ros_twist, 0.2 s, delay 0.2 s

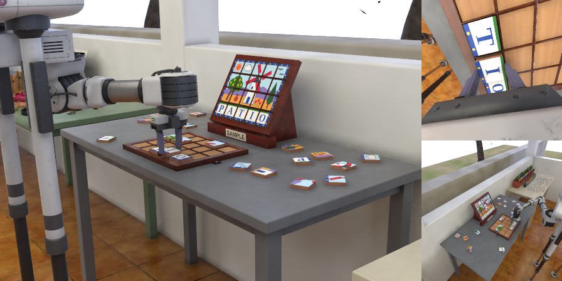R 586 11 42, 1 0 -100, 100 0 1, 55. Base. Camera -317 -1448 512, 57 78 -25, 80 -60 -3

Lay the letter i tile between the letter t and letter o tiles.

twist: {linear: {x: 0.002, y: 0.000, z: -0.005}, angular: {x: 0.00, y: 0.00, z: 0.00}}
gripper: {position: 0.070}
cmd_vel: {linear: {x: 0.000, y: 0.000}, angular: {z: 0.00}}
